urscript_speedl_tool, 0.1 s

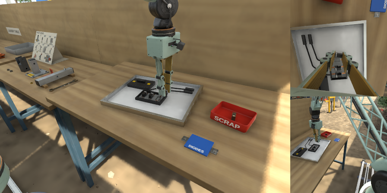R 65 376 698, 1 100 0, -66 0 -75, 28. Camera 457, -3 51 86, 100 7 0

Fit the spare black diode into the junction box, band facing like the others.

speedl(in_tool([-0.112, -0.020, 0.024, 0.00, -0.04, -0.75]), a=5)
rq_move(255)
